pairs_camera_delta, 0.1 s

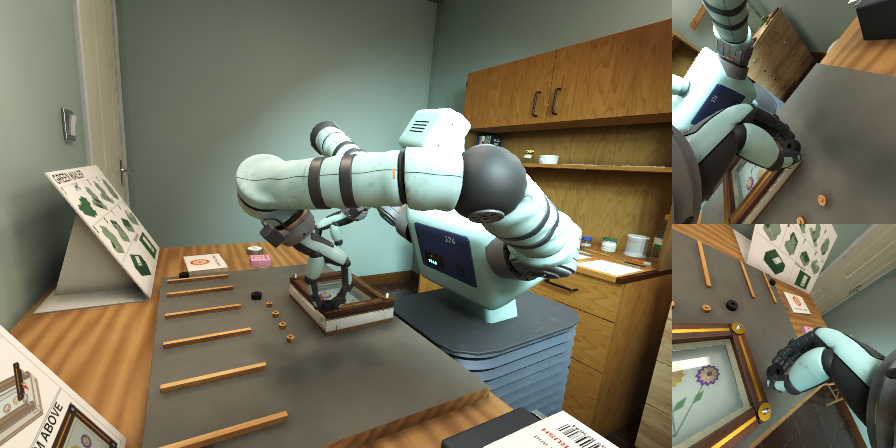R -21 74 748, -6 98 18, -87 -14 48, 14, tips 13 23 105, 20 50 106, 5 50 105. L -13 122 517, -5 98 19, -95 1 -32, 15, tips 13 -25 105, 20 -52 105, 6 -52 105. Base. Camera 1131, 5 -98 -19

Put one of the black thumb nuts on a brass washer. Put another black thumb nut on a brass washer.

R: position x=+34 y=+2 z=+1 rotation rx=+0.2 ry=+6.5 rz=+0.6 grip=-14 thumb thumb_x=+1 thumb_y=+14 thumb_z=-4 index index_x=-1 index_y=-6 index_z=-2 middle middle_x=-1 middle_y=-5 middle_z=-2 | L: position x=+1 y=-3 z=+6 rotation rx=+0.9 ry=-16.7 rz=-3.2 grip=-15 thumb thumb_x=+1 thumb_y=-12 thumb_z=-4 index index_x=-1 index_y=+5 index_z=-2 middle middle_x=-1 middle_y=+5 middle_z=-3 | base forward=+0 left=+0 turn_left=+0.0
